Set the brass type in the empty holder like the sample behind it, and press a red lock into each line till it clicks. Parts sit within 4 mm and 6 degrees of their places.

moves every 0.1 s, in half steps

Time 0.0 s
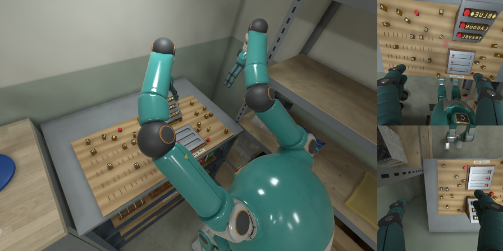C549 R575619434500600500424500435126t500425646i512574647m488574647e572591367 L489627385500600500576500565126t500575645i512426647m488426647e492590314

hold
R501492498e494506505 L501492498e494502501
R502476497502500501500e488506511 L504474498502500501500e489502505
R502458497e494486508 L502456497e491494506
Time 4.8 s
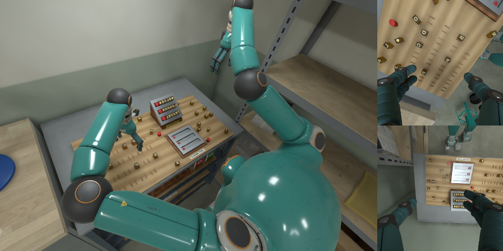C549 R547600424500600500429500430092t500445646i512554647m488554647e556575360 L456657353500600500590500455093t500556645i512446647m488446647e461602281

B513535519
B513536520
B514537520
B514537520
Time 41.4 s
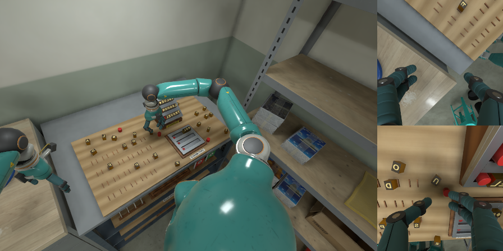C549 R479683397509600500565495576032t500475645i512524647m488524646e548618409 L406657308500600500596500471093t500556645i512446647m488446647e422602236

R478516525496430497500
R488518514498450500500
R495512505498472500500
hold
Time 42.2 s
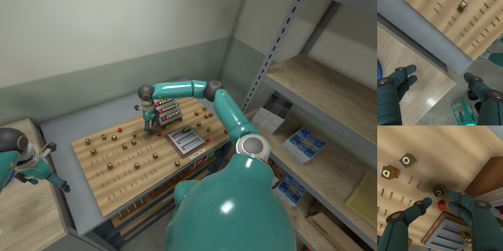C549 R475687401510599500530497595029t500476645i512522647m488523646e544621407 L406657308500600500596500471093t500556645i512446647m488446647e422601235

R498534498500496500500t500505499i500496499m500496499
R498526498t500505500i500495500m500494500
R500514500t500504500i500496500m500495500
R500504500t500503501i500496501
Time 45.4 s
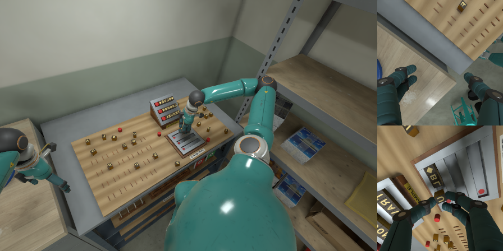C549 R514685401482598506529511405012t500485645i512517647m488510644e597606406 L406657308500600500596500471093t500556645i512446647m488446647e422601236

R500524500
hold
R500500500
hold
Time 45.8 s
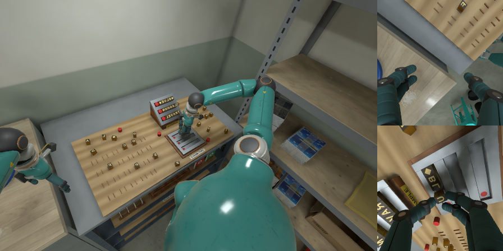C549 R514687401482598506530511405012t500485645i512517647m488510644e596607406 L406657308500600500596500471093t500556645i512446647m488446647e422601236

hold
R502506500
R502510500500498500500
R502510498
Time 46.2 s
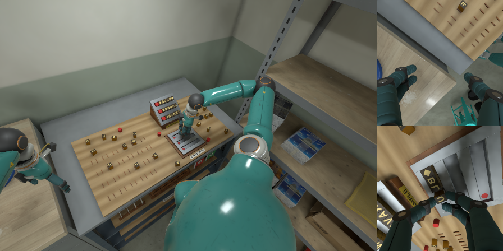C549 R514688401482598505530511405012t500485645i512517647m488510644e596607406 L406657308500600500596500471093t500556645i512446647m488446647e422601236

R505508497500498498500
R504508501495498495500
R503508507489500492500
R501508508487500490500
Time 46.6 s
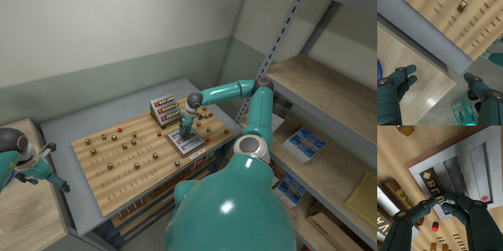C549 R515690402486599500531505405012t500484645i512517647m488510644e595608407 L406657308500600500596500471093t500556645i512446647m488446647e422601236

R501506508486500488500t500505498i500493498m500499500
R501504504489500490500t500502499i500497499
R500502502495500495500t500499500i500501500m500501500
Rt500498500i500502500m500503500
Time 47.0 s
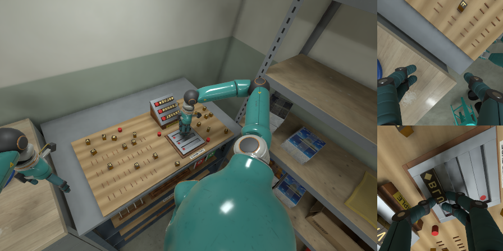C549 R515691403492599494532496405014t500483645i512518647m488510644e592610408 L406657308500600500596500471093t500556645i512446647m488446647e422601236

Rt500497500i500503500m500505500
R500490500t500496500i500504500m500505500
R498478500
R498466500t500494500i500504499m500507501
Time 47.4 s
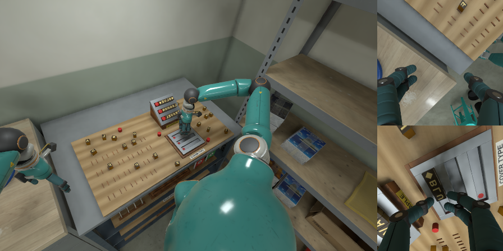C549 R515688403492600494531497405022t500479645i512522647m488515644e592609408 L406657308500600500596500471093t500556645i512446647m488446647e422601236

R504462503498504500500i500502500m500508502
R523472520498524498500m500507502
R545490539499548494500
R556498547497570493500m500503501
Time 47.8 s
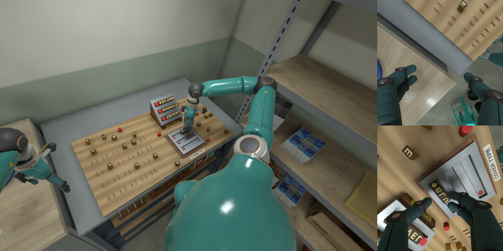C549 R521683408494600494506495400031t500475645i512524647m488522646e597606406 L406657308500600500596500471093t500556645i512446647m488446647e422601236

R558498549499586492500
R558500547499594492500
R556502547499594494500
R556504547501594494500
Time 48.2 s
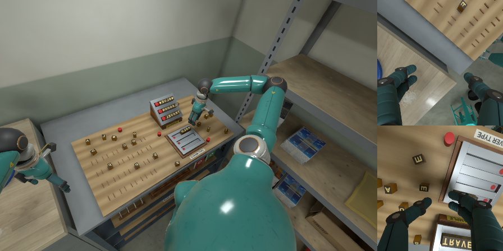C549 R534683419497600497439496421032t500475645i512524647m488524647e604602402 L406657308500600500596500471093t500556645i512446647m488446647e422601236

R552508544503590492500
R538514532503574494500
R520514517502552498500
R507510505500528498500
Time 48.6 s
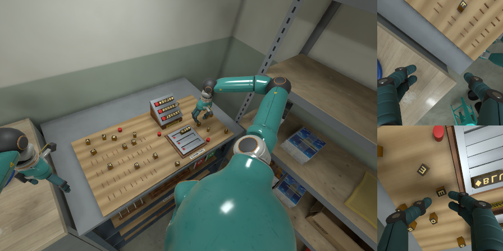C549 R541686425500600500409500459032t500475645i512524647m488524647e607601400 L406657308500600500596500471093t500556645i512446647m488446647e422601236

hold
R500500500
hold
R500502500t500503501i500495500m500496500
R496520499500498500500t500511501i500489500m500489500
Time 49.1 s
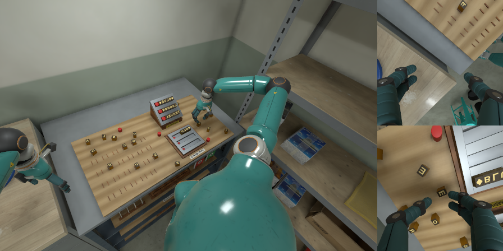C549 R541686425500600500408500460031t500475645i512523647m488523647e607601400 L406657308500600500596500471093t500556645i512446647m488446647e422601236

R492536497500496500500t500503499i500497499m500497499
R494536497t500503500i500497500m500498500
R498526500t500502500i500499500m500499500
R500514500t500506499i500496499m500496499
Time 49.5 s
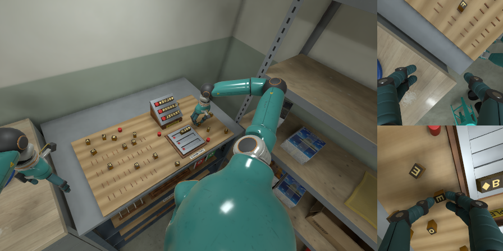C549 R540693425500600499409500459020t500481646i512518647m488518647e605604402 L406657308500600500596500471093t500556645i512446647m488446647e422601236

Rt500503500i500497500m500497500
Ri500498499m500499499
Rt500504498i500495498m500498499
Rt500508497i500493498m500496499
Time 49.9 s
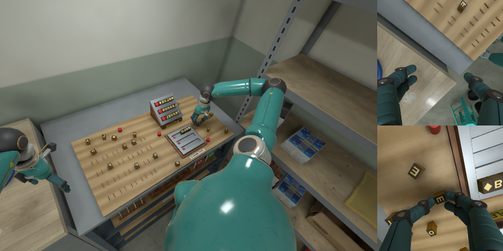C549 R540694425500600499409500459016t500483645i512517646m488515645e605604402 L406657308500600500596500471093t500556645i512446647m488446647e422601236

Ri500493498m500496499
Ri500492497m500496499
R500498500i500491497
R500488500t500507498
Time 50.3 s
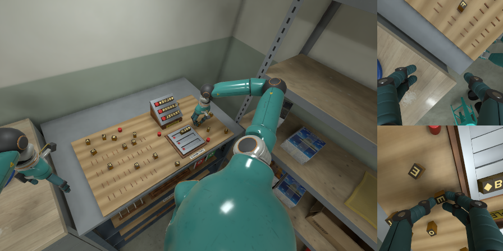C549 R540693425500600499409500459013t500484645i512517647m488511645e605604402 L406657308500600500596500471093t500556645i512446647m488446647e422601236

R500476500
R493462495
R484452486500496500500
R468456473502478502500
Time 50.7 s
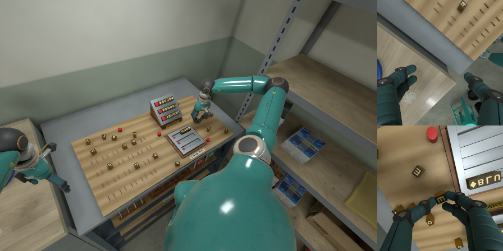C549 R538685423500600500410500456012t500485645i512517647m488511644e606602401 L406657308500600500596500471093t500556645i512446647m488446647e422601236

R453466461504454503500
R446478452508430501500e476502511
R443490449510416501500e472504514
R441496449510410501500e467512517
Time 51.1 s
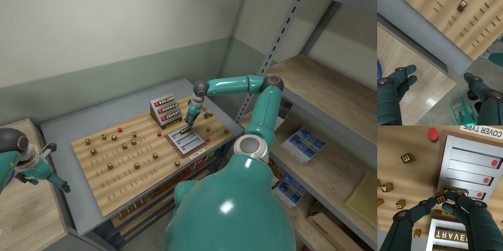C549 R526680412497600505447503415012t500485645i512517647m488511644e601603403 L406657308500600500596500471093t500556645i512446647m488446647e422602236

R441500447512408500500e463514519
R443506447512408500500e455516520
R444506451512412498500e451518519
R457508461510430497500e460516514
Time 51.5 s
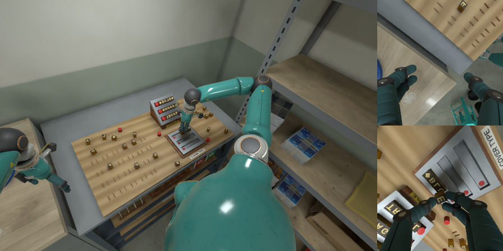C549 R513682401492599511512512401012t500485645i512517647m488511644e592606407 L406657308500600500596500471093t500556645i512446647m488446647e422602236

R472512474508450497500
R486522488506474499500
R499536496500492500500
R500522500
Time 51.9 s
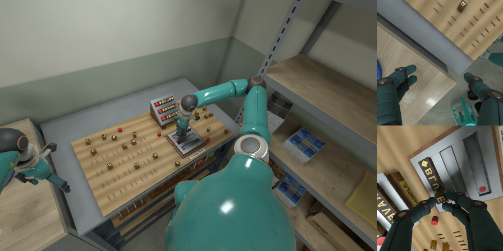C549 R511687399490599512529514405012t500485645i512517647m488511644e587609409 L406657308500600500596500471093t500556645i512446647m488446647e422602236

hold
hold
R500498500502500500500
hold
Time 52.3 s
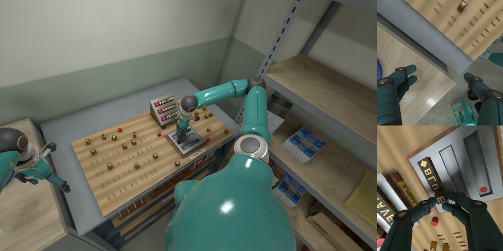C549 R511687399490599513529515405012t500485645i512517647m488511644e587610409 L406657308500600500596500471093t500556645i512446647m488446647e422602236

hold
R502506502500498500500
R503510505
R504510501
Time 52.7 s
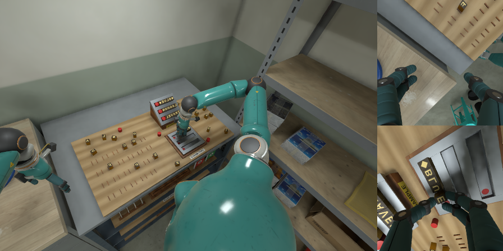C549 R511688399490599513530515406012t500485645i512517647m488511644e588610409 L406657308500600500596500471093t500556645i512446647m488446647e422602236

R505508497498498498500
R504508501495498495500
R501508506489500492500
R501508508485500490500
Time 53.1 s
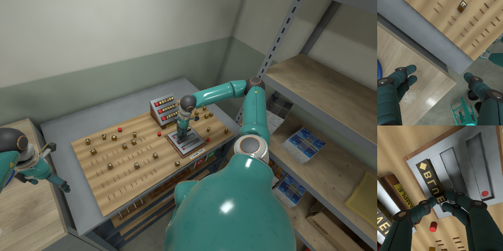C549 R512690400494600507531508405012t500485645i512517647m488511644e587611409 L406657308500600500596500471093t500556645i512446647m488446647e422602235

R501506508486500488500t500505498i500492498
R501504506489500490500t500502499i500497499
R501502504495500495500t500499500i500501500m500501500
R502502502t500498500i500502500m500502500
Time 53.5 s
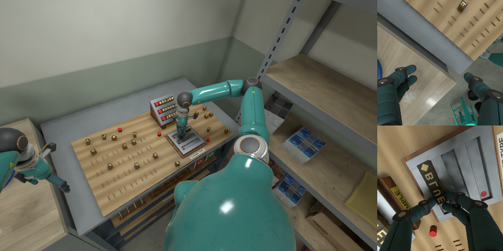C549 R512691401500600500531500405014t500484645i512519647m488511644e584612410 L406657308500600500596500471093t500556645i512446647m488446647e422602235

R500500500t500496500i500503500m500504500
R498490500t500495500i500504500m500505500
R498478500m500505501
R500466500t500494500i500503499m500508501
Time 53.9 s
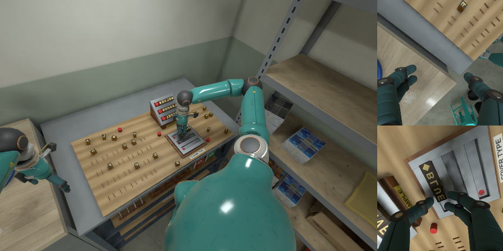C549 R512688401500600500531500405023t500479645i512522647m488516645e584611410 L406657308500600500596500471093t500556645i512446647m488446647e422602236

R494460497m500508501
R467472493498500500500m500507501
R435488488i500501500m500504501
R407496484500492500500e407518511
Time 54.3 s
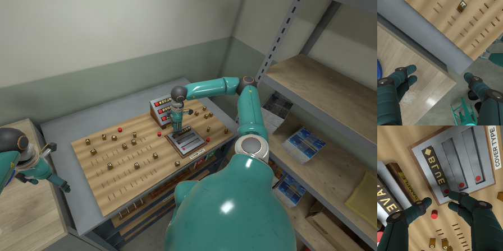C549 R502683399500600499532499405031t500475645i512524646m488523646e578612411 L406657308500600500596500471093t500556645i512446647m488446647e422602236

R392498480500482500500e392518504
R386498479500472500500e385520495
R384498479502466500500
R386502477502464500500
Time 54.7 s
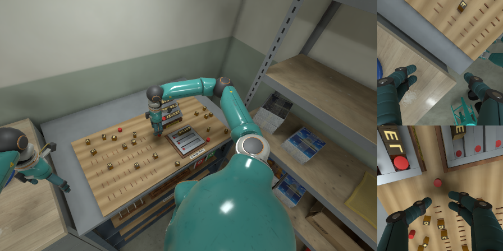C549 R477682394501600500552499415032t500475645i512524646m488524646e553616410 L406657308500600500596500471093t500556645i512446647m488446647e422602235

R386502479500464502500
R386500479500464502500
R386500479502464500500
R386500479502464500500
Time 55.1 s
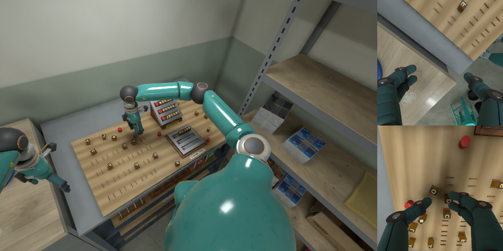C549 R451682389501600500574499433032t500475645i512524646m488524646e529620401 L406657308500600500596500471093t500556645i512446647m488446647e422602236

R388502480500466502500
R403506484502468502500
R417508488502470502500
R439512491502474502500
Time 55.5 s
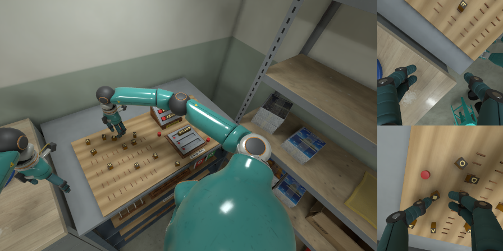C549 R431684385501600499588499452032t500475645i512524646m488524646e507622382 L406657308500600500596500471093t500556645i512446647m488446647e422602236

R466516495502478502500
R486512500502486502500
R495506503
R498502502500500500500
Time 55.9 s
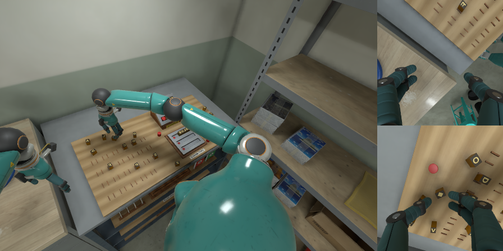C549 R428686385500600500592500460032t500475645i512524646m488524646e502623376 L406657308500600500596500471093t500556645i512446647m488446647e422602236

hold
hold
R500502500
R500518498500496500500t500509500i500491500m500491500
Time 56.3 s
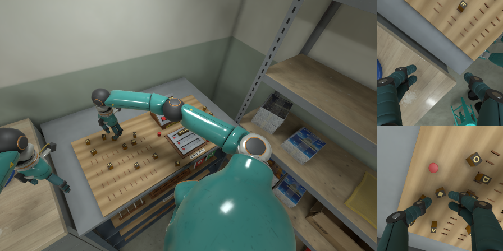C549 R428686384500600500592500460032t500475645i512524646m488523646e502624375 L406657308500600500596500471093t500556645i512446647m488446647e422602236

R501534496500494500500t500502500i500499500m500499500
R501534496t500505499i500496499m500496499
R500524500t500505500i500495500m500495500
R500514500t500504500i500496500m500496500
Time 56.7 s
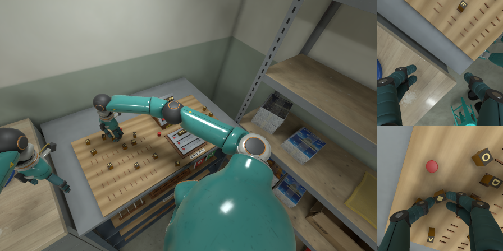C549 R428693384500600500593500462019t500482645i512518646m488518646e502627375 L406657308500600500596500471093t500556645i512446647m488446647e422602236

Rt500503501i500496501m500497501
Rt500499500i500499500m500501500
Rt500503499i500497499m500498500
Rt500507497i500495498m500496498
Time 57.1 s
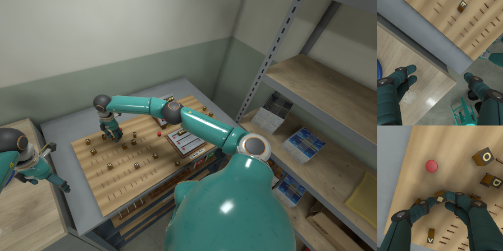C549 R428693384500600500593500462017t500482645i512517647m488516646e502627375 L406657308500600500596500471093t500556645i512446647m488446647e422602235

Rt500509497i500494498m500494498
Ri500494498
R500498500i500492497m500497499
R500488500i500491497
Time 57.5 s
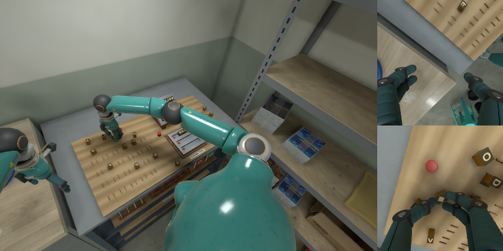C549 R428693384500600500593500462012t500485645i512518647m488511645e502627375 L406657308500600500596500471093t500556645i512446647m488446647e422602236

R500476500m500498500
R508460501m500499500
R520452505
R541458508500506500500
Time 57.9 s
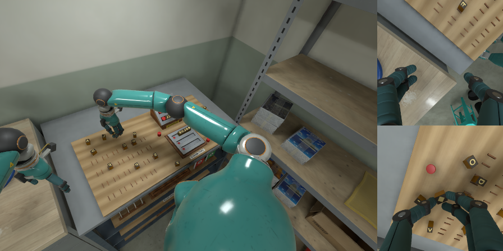C549 R431684384500600500592500462012t500485645i512518647m488510645e505623379 L406657308500600500596500471093t500556645i512446647m488446647e422602235

R563470509502514502500
R579478512502518502500
R595486514502526502500
R609494516503534505500
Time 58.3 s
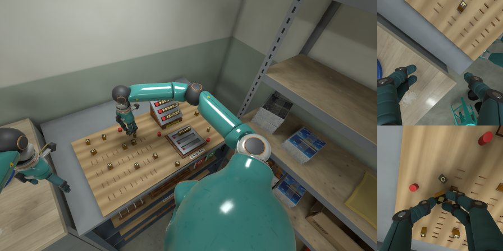C549 R450680388498600503584504446012t500485645i512518647m488510645e522619397 L406657308500600500596500471093t500556645i512446647m488446647e422602235

R615498515503536505500
R617500515501538504500
R615502517501538504500
R615500517503538505500
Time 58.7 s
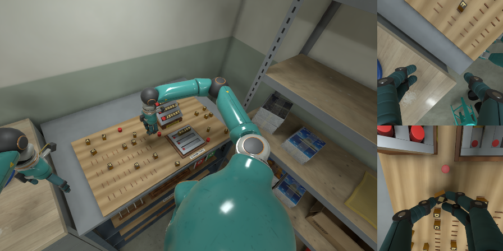C549 R475680392494600507565509425012t500485645i512518647m488510645e548616409 L406657308500600500596500471093t500556645i512446647m488446647e422602235

R615500517503538507500
R615500517501538506500
R611502516501536506500e615474501
R597506514501534506500e602474493
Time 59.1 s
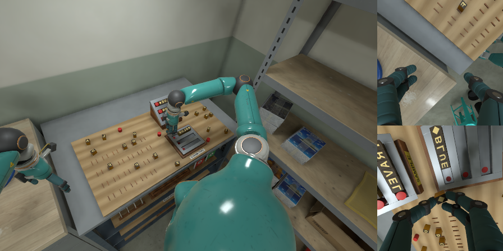C549 R500680396491599511541514410012t500485645i512518647m488510645e574611411 L406657308500600500596500471093t500556645i512446647m488446647e422602235

R570510508501528504500e570482490
R540514506499520504500
R516526504500510502500
R504536501
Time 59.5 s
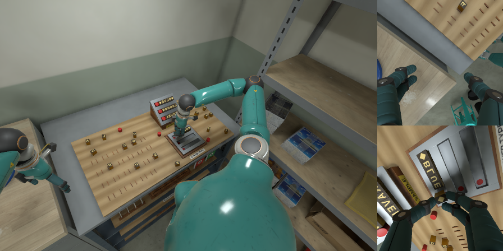C549 R508685397490599512529515405012t500485645i512518647m488510645e585609410 L406657308500600500596500471093t500556645i512446647m488446647e422602235

R498522500i500490497
hold
hold
hold
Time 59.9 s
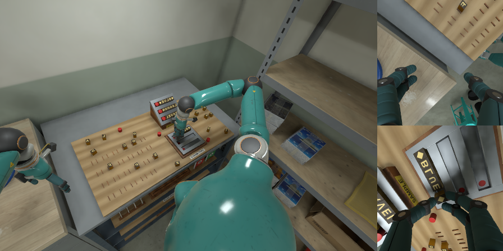C549 R508687397490599512529515405012t500485645i512518647m488510645e584610410 L406657308500600500596500471093t500556645i512446647m488446647e422602236

R500506500500498500500
R502510500500496500500
R504510499
R505508497
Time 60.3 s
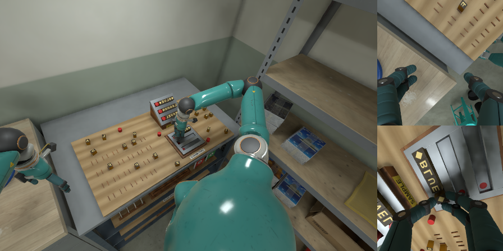C549 R508689396490599512530515406012t500485645i512518647m488510645e584611410 L406657308500600500596500471093t500556645i512446647m488446647e422602236

R504508501495500495500
R501508506489500490500
R501508508486500488500
R501506508485500490500t500504499i500492497
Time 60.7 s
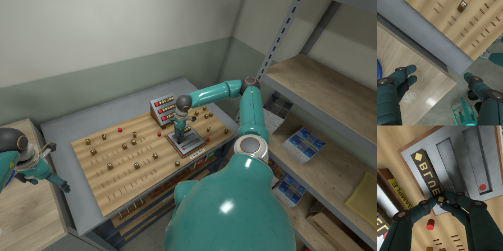C549 R509690398497600504531505405012t500485645i512517647m488510645e582612410 L406657308500600500596500471093t500556645i512446647m488446647e422602236

R501504506489500492500t500501500i500497499
R502504502495500495500t500499500i500501500m500501500
R500502500498500498500t500498500i500502500m500502500
R500500500t500497499i500504500m500504500
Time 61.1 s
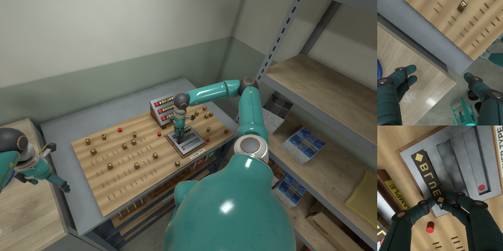C549 R509691398500600500531500405015t500482645i512519647m488511645e581613411 L406657308500600500596500471093t500556645i512446647m488446647e422602236

R500490500t500496499i500505500m500505500
R500478500500500500500i500504500
R498466500t500495501i500503500m500508502
R498456500t500496501m500508502
